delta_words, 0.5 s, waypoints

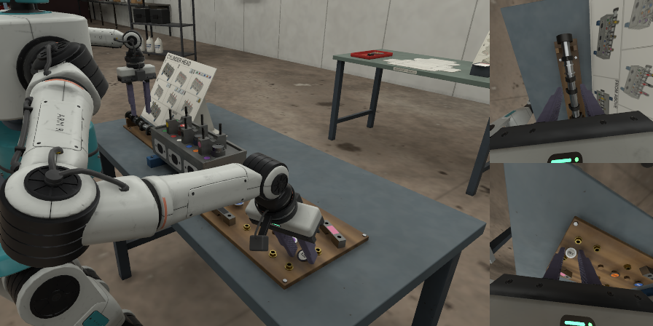R 122 485 593, 35 87 36, -81 9 58, 34. L -389 419 1329, 0 100 0, 80 0 60, 45. Base. Camera 504, 0 43 90, 100 -1 0

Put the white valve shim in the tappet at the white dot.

R right 0 tipnear 1 close 34 L right 0 tipaway 0 B500500500
